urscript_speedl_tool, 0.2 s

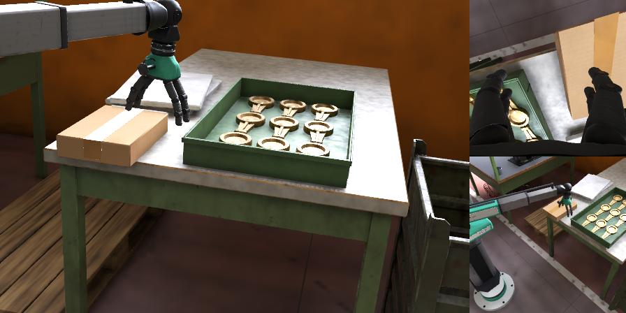R -166 432 1406, -7 100 3, -90 -7 43, 126, tips 18 -74 147, 18 74 147, -18 74 147, -18 -74 147. Camera 565, 3 36 93, 100 -7 0

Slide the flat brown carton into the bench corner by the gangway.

speedl(in_tool([-0.113, 0.207, 0.014, -0.02, 0.03, -0.43]), a=5)
rq_move(0)
set_thumb([0.000, 0.000, 0.000])
set_index([0.000, 0.000, 0.000])
set_middle([0.000, 0.000, 0.000])
set_ring([0.000, 0.000, 0.000])
